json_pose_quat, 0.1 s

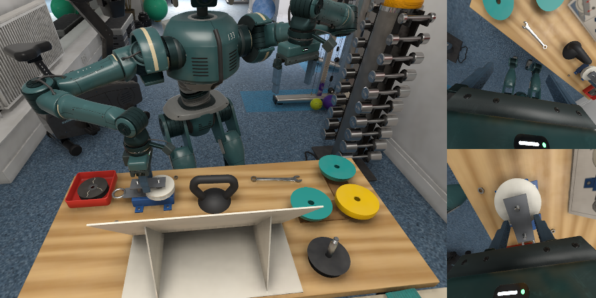R 343 -350 79, 1 0 -100, 92 -39 1, 50. L 404 103 311, 0 0 -100, 0 -100 0, 110. Base. Camera 935 -423 655, -68 38 -63, 49 87 0
{"right": {"position": [0.343, -0.350, 0.079], "rotation": [0.001, 0.835, 0.550, 0.005], "gripper": 0.050}, "left": {"position": [0.404, 0.103, 0.311], "rotation": [0.000, 1.000, 0.001, 0.000], "gripper": 0.110}, "base": [0.000, 0.000, 0.000]}

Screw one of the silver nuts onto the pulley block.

{"right": {"position": [0.343, -0.350, 0.086], "rotation": [0.001, 0.835, 0.550, 0.004]}}
